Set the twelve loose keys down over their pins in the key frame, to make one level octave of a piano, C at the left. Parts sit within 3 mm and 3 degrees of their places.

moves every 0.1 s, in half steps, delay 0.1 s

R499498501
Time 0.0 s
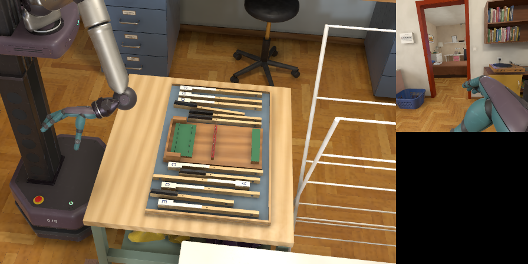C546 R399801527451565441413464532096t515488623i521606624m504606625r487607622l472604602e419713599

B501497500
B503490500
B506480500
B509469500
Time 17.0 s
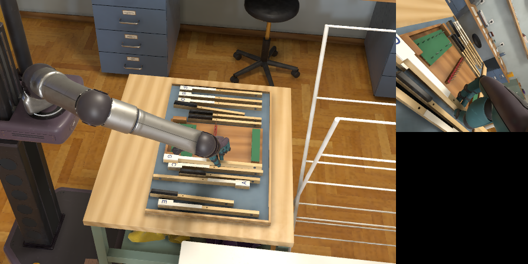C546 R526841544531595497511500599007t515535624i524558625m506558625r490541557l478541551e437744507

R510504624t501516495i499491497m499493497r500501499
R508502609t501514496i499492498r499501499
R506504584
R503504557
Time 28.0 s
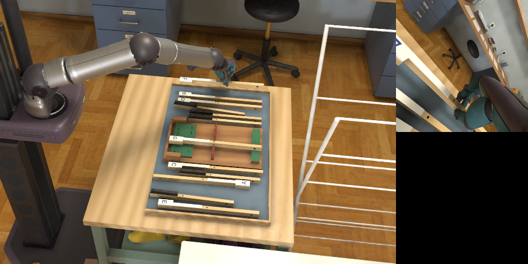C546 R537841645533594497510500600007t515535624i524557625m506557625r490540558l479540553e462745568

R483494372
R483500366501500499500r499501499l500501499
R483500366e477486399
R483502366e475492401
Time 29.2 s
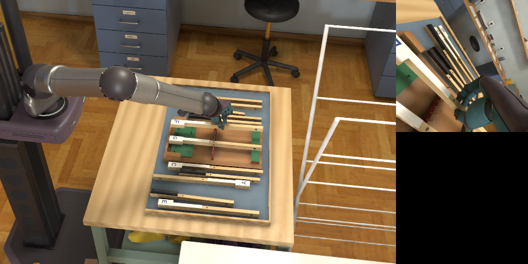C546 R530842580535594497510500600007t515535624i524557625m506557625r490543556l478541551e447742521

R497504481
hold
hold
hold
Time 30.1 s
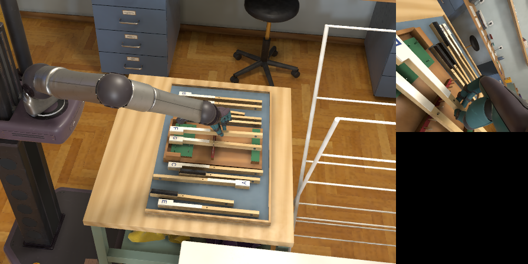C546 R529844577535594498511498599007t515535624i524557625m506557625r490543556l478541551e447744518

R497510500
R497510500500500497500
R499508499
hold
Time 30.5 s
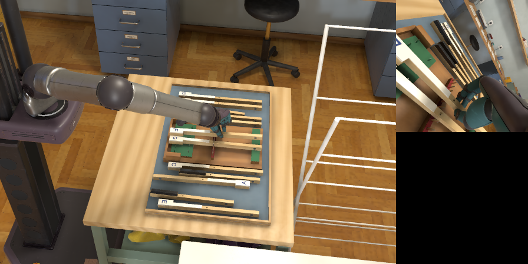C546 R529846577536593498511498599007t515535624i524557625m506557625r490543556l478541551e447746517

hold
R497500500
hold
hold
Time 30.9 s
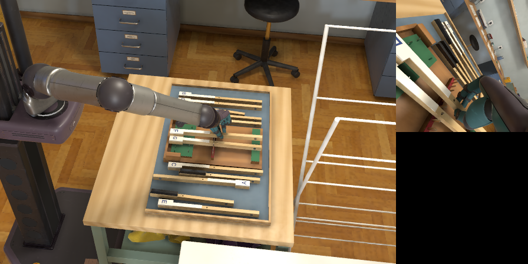C546 R529846577536593498511498599007t515535624i524557625m506557625r490543556l478541551e447746517

R499500501499498501500
R499504501499496501500
R499506501499496501500
R499508499
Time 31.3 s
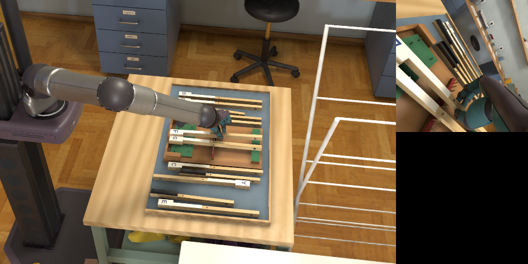C546 R529847577536593498509499600007t515535624i524557625m506557625r490543556l478541551e448747518

R499508499
R497508500
R497508500
R497508500
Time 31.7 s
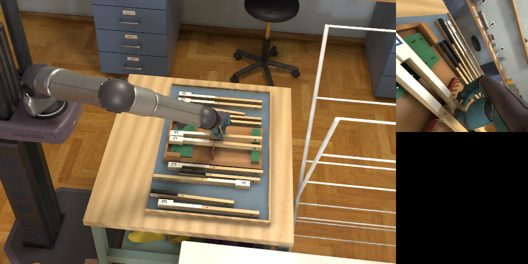C546 R529849577536593498509499600007t515535624i524557625m506557625r490543556l478541551e448748518

hold
hold
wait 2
Rt500509497i499495498m500496498
Rt501500500i500499500m500499500
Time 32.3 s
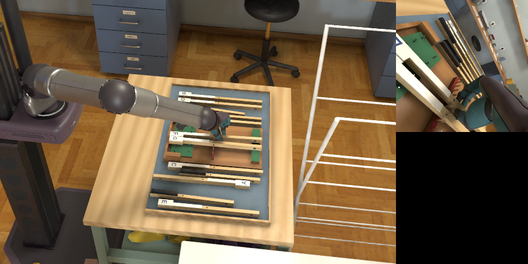C546 R529850577536593498509499600007t515535624i524557625m506557625r490543556l478541551e448748518

Rt500498500i500502500m500502500
Rt500496500i500504500m500504500
Rt500497500
hold
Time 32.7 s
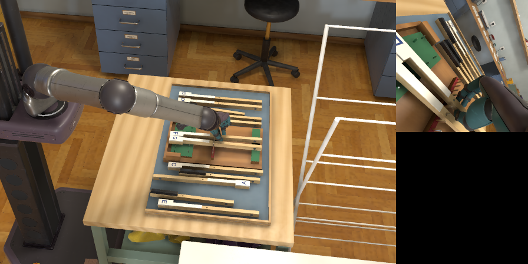C546 R529850577536593498509499600012t515533624i524560626m506560625r490543556l478541551e448748518

Rt500497500
hold
R499490499t500496501
R499476499
R492458488t500495501
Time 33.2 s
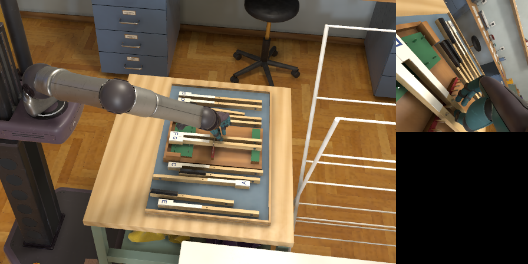C546 R529848577536593498509499600015t516531624i524561626m506561625r490543556l478541551e448748518

R479448471500500503500t500498500i500502500m500501500r500499501l500500501
R460454444501502504500t500501500r500498504l500500503
R443472420501502507500m500501500r500499503l500499503
R431488401501502507500i499500500r500498506l501498505
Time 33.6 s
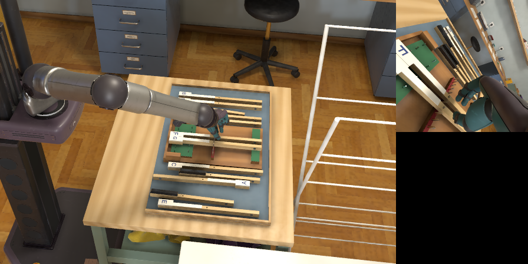C546 R524841569534594498510499600018t516530624i524563626m506562625r490542559l478541553e441741513

R424498393500502508500r500499504l500499503
R423500392500502508500r500500504l500500503
R423502392500502508500r500500503l500500502
R424502391500502508500
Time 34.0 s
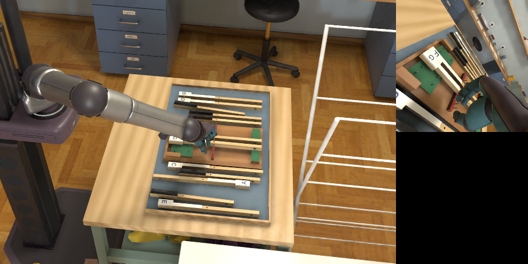C546 R511841550529596497511499599017t516530624i523563625m506563625r490541564l478540557e428738502

R424502391500502508500r500500502
R423502392500502508500r500500502l501500501e434488466
R423502392500502508500
R427508396500502508500
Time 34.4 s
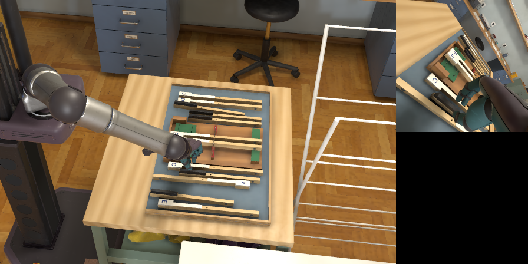C546 R498842531525597497512500599017t516530624i523563625m506563625r490541566l479540559e416737495

R431520404501502507500l500499501
R444530424
R460536447
R477530472500500503500
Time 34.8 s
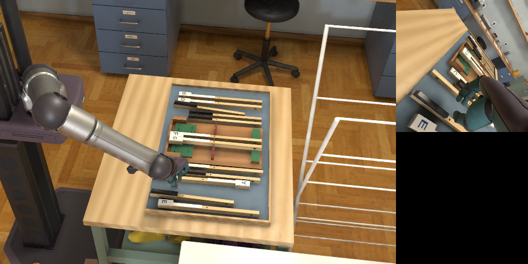C546 R488846517522597497513500599017t516530624i523563625m506563625r490541566l479539560e408739491

R491518490
hold
hold
hold
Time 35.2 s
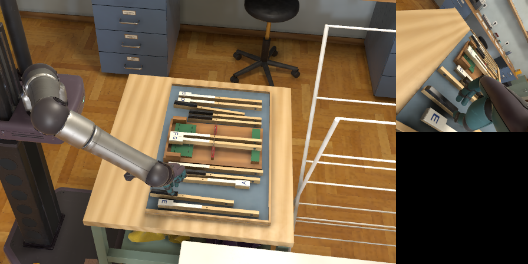C546 R487848515521598497513500599017t516530624i523563625m506563625r490541566l479539560e408741490

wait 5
R498510504i500501500m500501500
R498522504499502499500
R498534504
R499534501
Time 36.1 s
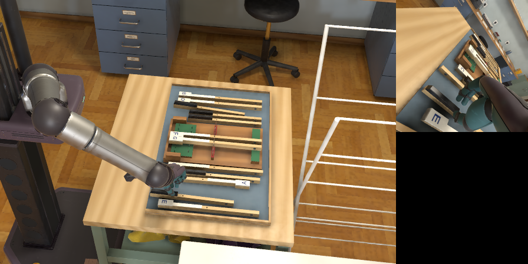C546 R487852515521598497514500599018t516530624i523564625m506563625r490541566l479539560e409743489

R499524501
hold
hold
hold
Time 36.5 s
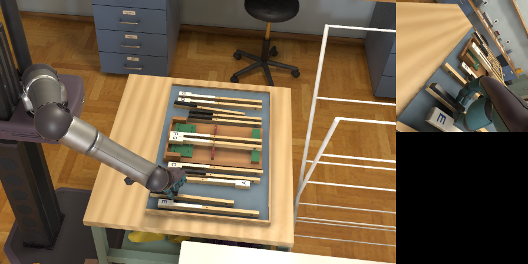C546 R487855515522598497514500599018t516530624i523564625m506563625r490541566l479539560e410745489

Rt499505500i500495500m500495500
hold
Rt500505500i500494500m500495500
Rt500505500i500494500m500495500
Rt500501500i500494500m500495500
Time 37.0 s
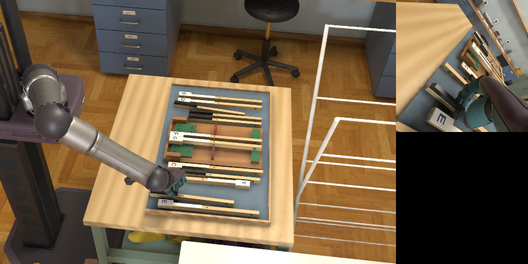C546 R487855516522598497514500599009t515535625i524558626m506558626r490541566l479539560e410745489

Rt501505499i500497499m500498499r500500499
Rt502514495i499494497m500495497r500500497l500501498
Rt503524490i498491495m500492495l501500497
R499498501t503525489i497489495m499490494r500500497l501501497
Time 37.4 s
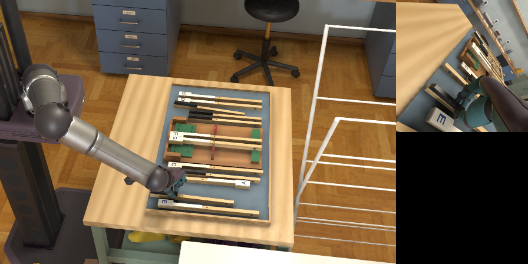C546 R487855515522598497514500599006t515536624i524557625m506557625r490541564l479539558e410745489

R499488501t502524490i497487495m499489494r500500497l501501497
R499474501m499488494r500500497
R499454501500500497500t503522491r500500497l500500498
R496440501499500496500r500500497l500500498
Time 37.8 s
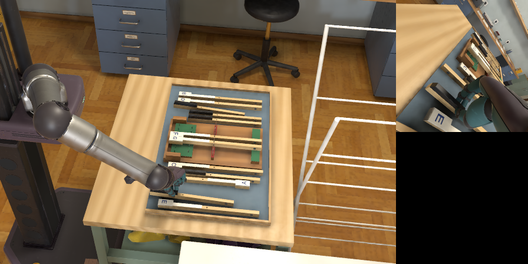C546 R487851515522598497514500599005t515537624i524557625m507557625r490541561l479540555e409742489

R496430501499500493500
R497428503499500493500r500501497l500501498
R499438501
R499454501
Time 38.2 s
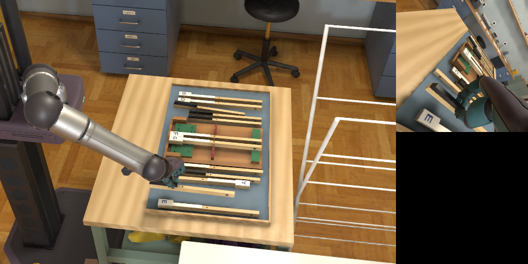C546 R486840515525597496514500599005t515537624i524557625m507557625r490541558l479541552e404735491

R499474501499500499500r499501498l500501498
hold
R499494501
hold
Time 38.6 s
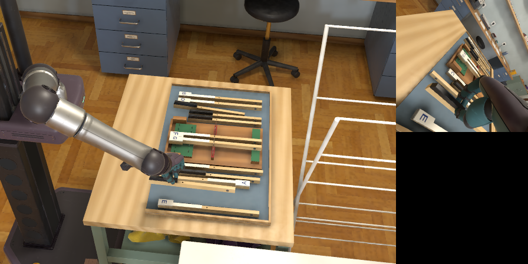C546 R486836515526597496514501599005t515537624i524557625m507557625r490542556l478542551e403733492

hold
R504498513501500499500
R510500526
R521500549
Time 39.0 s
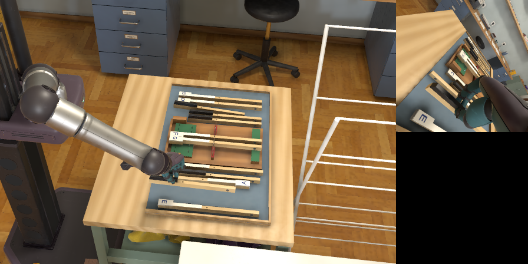C546 R487836517526596496514500599005t515537624i524557625m507557625r490542556l478542551e403733492

R530500571
R541500592500498497500
R548502605
R550502614501498499500
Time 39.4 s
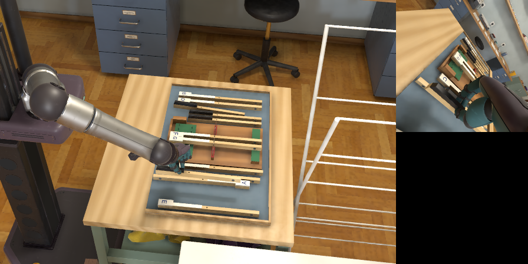C546 R494837531527596496513500599005t515537624i524557625m507557625r490542556l478542551e411733495

R550502617
R550502617503500497500
R552502615
R552502615503498497500
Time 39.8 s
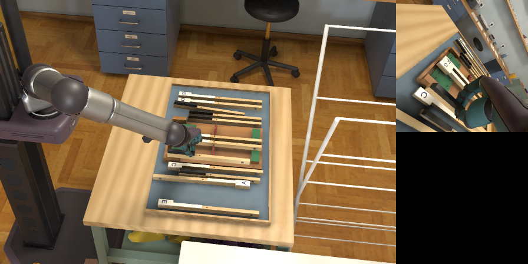C546 R503838551527596498513499599005t515537624i524557625m507557625r490542556l478542551e423733502

R550500614
R545500605
R540500591500500497500e557504553
R530504568e542506540
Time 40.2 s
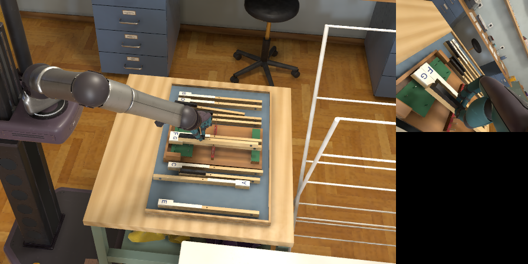C546 R512838570527596499512498599005t515537624i524557625m507557625r490542556l478542551e435734511

R519506545e530508527
R509506522501500499500e516508512
R502502509
hold
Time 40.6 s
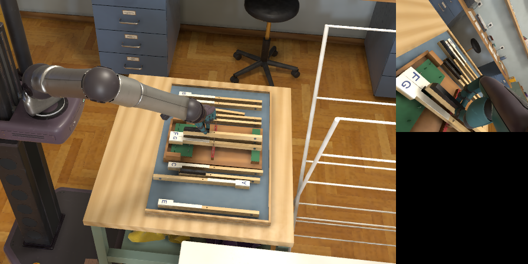C546 R514839575528596499512498599005t515537624i524557625m507557625r490542556l478542551e439735515

hold
hold
R499504499502500496500
R499510499502500493500
R499512499502500493500
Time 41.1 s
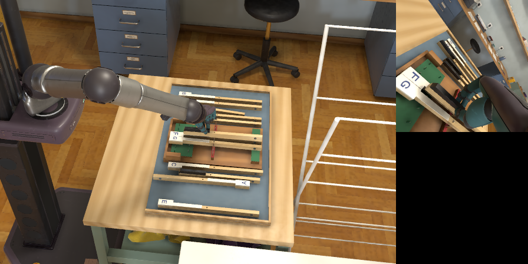C546 R514840575530596500512497599005t515537624i524557625m507557625r490542556l478542551e439736513

R497512500
R497510500500500497500
R497510500
R499510499500500497500
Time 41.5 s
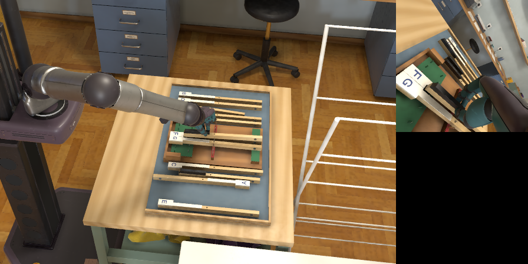C546 R514842576531595500512496599005t515537624i524557625m507557625r490542556l478542551e439738512

R499510499
hold
R497502500
hold
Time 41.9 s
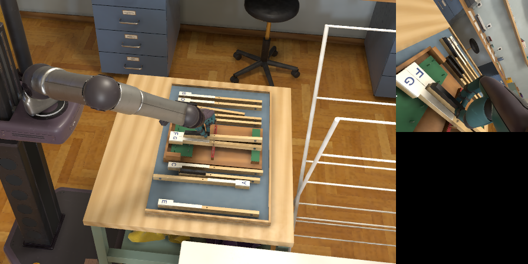C546 R515844575532595500512496599005t515537624i524557625m507557625r490542556l478542551e439740511

hold
hold
R497502500502500496500
R497504500503500494500
R497506500
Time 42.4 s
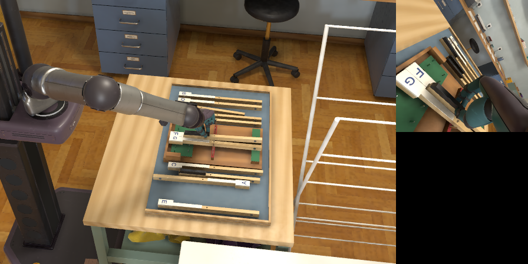C546 R514844575533594501512495599005t515537624i524557625m507557625r490542556l478542551e439741510

R497506500
R499506501500500500500t504523491r500501500
R499506501
R500506500
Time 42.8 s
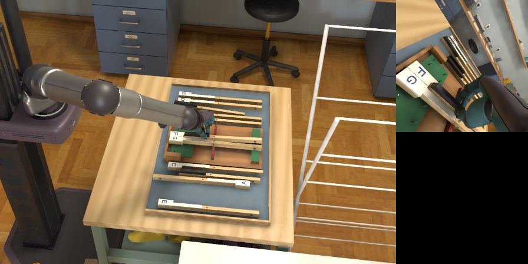C546 R514845575534594501512494599005t515537624i524557625m507557625r490542556l478542551e439742510

R499506499501500501500
hold
hold
R499498501
